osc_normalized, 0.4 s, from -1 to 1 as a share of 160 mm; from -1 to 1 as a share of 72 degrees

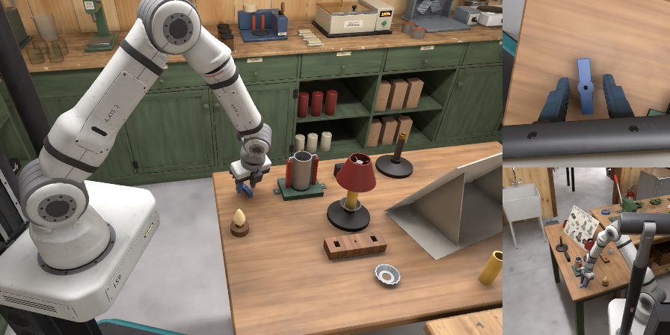R 359 382 23, -22 24 -95, 74 68 0, 38. Base. Camera 571 -443 735, -18 78 -60, 98 22 -1

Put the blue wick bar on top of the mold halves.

[0.000, 0.000, 0.000, 0.000, 0.000, 0.000, 0.85, 0.000, 0.000, 0.000]
